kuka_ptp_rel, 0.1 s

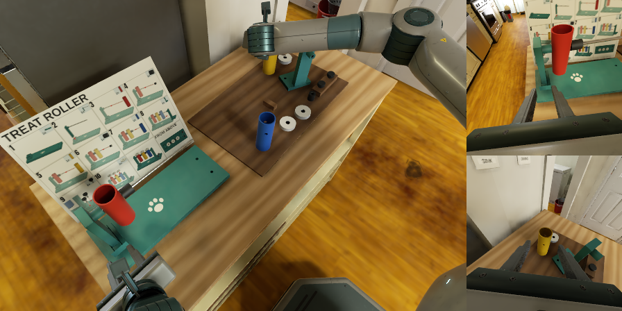R joints 93 33 -101 74 -136 94 104, 825 -435 1041, 38 -69 -61, -88 -47 -1, 72. L joints 28 39 -16 133 -151 97 36, 627 313 988, 74 -1 -67, -1 -100 0, 40. Torso joints 715. Base. Camera 358 244 1623, 37 -40 -84, -73 -68 0

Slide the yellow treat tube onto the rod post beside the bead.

R: PTP_REL {A1 -0.03, A2 0.03, A3 0.00, A4 0.00, A5 -0.07, A6 0.00, A7 0.10}
